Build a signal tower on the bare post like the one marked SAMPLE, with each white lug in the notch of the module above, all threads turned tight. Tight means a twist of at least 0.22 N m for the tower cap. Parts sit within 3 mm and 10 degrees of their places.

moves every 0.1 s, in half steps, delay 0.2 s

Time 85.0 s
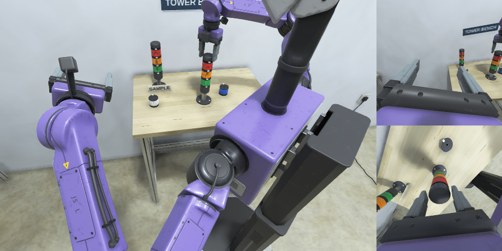C546 R524611463500600500588500453059e607571463 L436571360477507597592534519094e484613246

R500498500500352500500
R500498500500352500500
R500500500500352500500
R500500500500352500500
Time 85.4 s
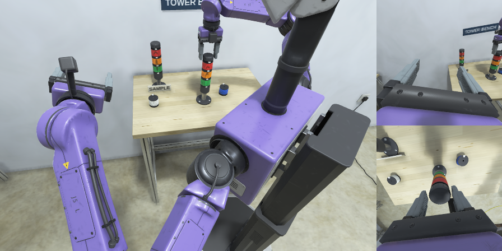C546 R524611463500600500595500532059e607570463 L436571360477507597592534519094e484613246

R500500500500350500500
R500500500500350500500
R500500500500350500500
R500500500500352500500
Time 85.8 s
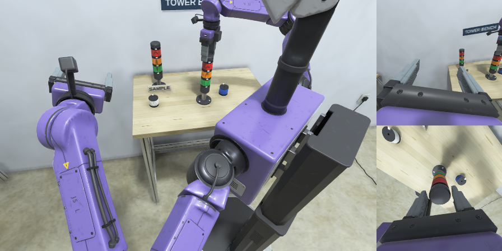C546 R524611463500600500542500591059e607569462 L436571360477507597592534519094e484613246

R500500500500352500500
R500500500500352500500
R500500500500352500500
R500500500500352500500
